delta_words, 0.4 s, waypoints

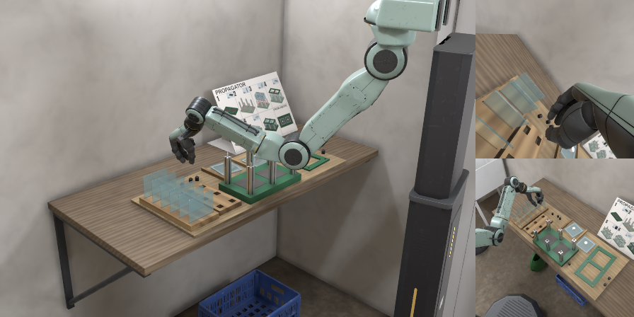R -178 874 1928, 21 96 20, -72 1 69, 15, tips 20 39 149, 31 73 150, 8 73 150, -13 49 80. Base. Camera 1913, 0 41 91, 100 0 0

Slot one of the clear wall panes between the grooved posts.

R left 108 down 21 away 4 tipnear 10 cw 1 tipleft 10 open 1t500501500i500501500m500500500r500500500
